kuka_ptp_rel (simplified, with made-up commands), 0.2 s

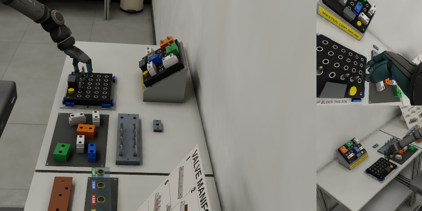R joints -33 3 0 126 -51 42 94, 424 135 99, 0 -1 -100, 91 -42 1, 16, tips 12 25 105, 18 54 106, 4 53 105. Torso joints 525. Base. Camera 568 -1222 880, 8 83 -55, 100 -5 8

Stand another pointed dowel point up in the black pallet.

PTP_REL {A1 4.01, A2 3.09, A3 -2.78, A4 -4.52, A5 2.06, A6 -3.31, A7 -7.51}
GRIP(16.9)
